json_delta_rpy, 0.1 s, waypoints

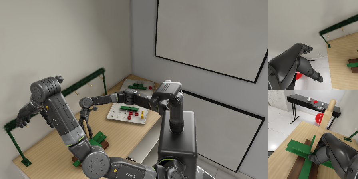R 537 -23 127, -38 17 -91, 39 92 1, 14, tips 15 27 124, 15 66 125, 7 45 62, -10 43 56, -22 42 51. L 595 203 479, 0 0 -100, -100 0 0, 96, tips 15 12 123, 21 -106 124, 4 -106 125, -13 -107 122, -28 -104 102. Base. Camera 90 654 1031, 18 -79 -58, -98 -21 -2

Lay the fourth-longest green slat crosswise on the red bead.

{"right": {"position": {"x": -0.4, "y": -0.4, "z": -6.3}, "rotation": {"roll": -0.5, "pitch": -0.3, "yaw": 0.3}, "grip": 0.00, "thumb": {"thumb_x": 1.5, "thumb_y": 10.5, "thumb_z": -2.5}, "index": {"index_x": 2.0, "index_y": -11.0, "index_z": -3.0}, "ring": {"ring_x": -0.3, "ring_y": -0.5, "ring_z": -0.1}, "little": {"little_x": 0.4, "little_y": 0.0, "little_z": -0.1}}, "left": {"position": {"x": -0.2, "y": 0.7, "z": -0.3}, "rotation": {"roll": -0.1, "pitch": -0.1, "yaw": 0.0}}, "base": {"forward": 0.7, "left": 0.2, "turn_left": 0.0}}
